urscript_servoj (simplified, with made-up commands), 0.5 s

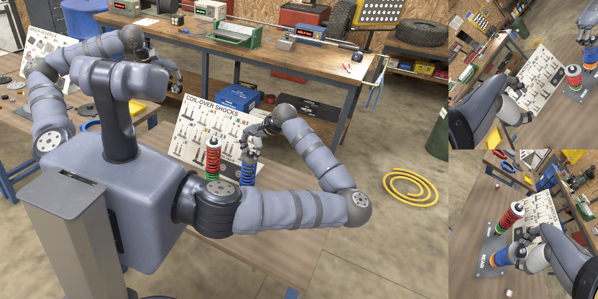R joints 76 61 -60 118 94 -72 -4, 467 -179 1038, 0 -1 -100, 51 86 -1, 35, tips 16 22 124, 24 72 126, 7 72 125, -10 42 60, -22 40 54. L joints 114 52 -82 109 95 -78 31, 501 161 1181, 0 -1 -100, -86 50 0, 46, tips 15 -16 124, 24 -77 125, 6 -77 125, -10 -40 66, -22 -39 59. Torso joints 670. Base. Camera -372 -400 1687, 75 29 -60, 39 -92 5
right: servoj([1.3218, 1.0623, -1.0548, 2.0521, 1.6413, -1.2578, -0.0689])
right: rq_move(162)
right: set_thumb([0.016, 0.022, 0.124])
right: set_index([0.024, 0.072, 0.126])
right: set_middle([0.007, 0.072, 0.125])
right: set_ring([-0.010, 0.042, 0.060])
right: set_little([-0.022, 0.040, 0.054])
left: servoj([1.9954, 0.9121, -1.4330, 1.9046, 1.6622, -1.3585, 0.5375])
left: rq_move(134)
left: set_thumb([0.015, -0.016, 0.124])
left: set_index([0.024, -0.077, 0.125])
left: set_middle([0.006, -0.077, 0.125])
left: set_ring([-0.010, -0.040, 0.066])
left: set_little([-0.022, -0.039, 0.059])
set_torso([0.670])
set_base([0.000, 0.000, 0.0000])

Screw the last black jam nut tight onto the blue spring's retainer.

right: servoj([1.3353, 0.8481, -1.0428, 1.6895, 2.0303, -1.6293, -1.0269])
right: rq_move(189)
right: set_thumb([0.015, 0.027, 0.124])
right: set_index([0.024, 0.067, 0.126])
right: set_middle([0.007, 0.068, 0.125])
right: set_ring([-0.010, 0.040, 0.066])
right: set_little([-0.021, 0.039, 0.059])
left: servoj([1.9968, 0.9117, -1.4325, 1.9058, 1.6628, -1.3598, 0.5390])
left: rq_move(135)
left: set_little([-0.022, -0.040, 0.059])
set_base([0.000, 0.000, -0.0005])
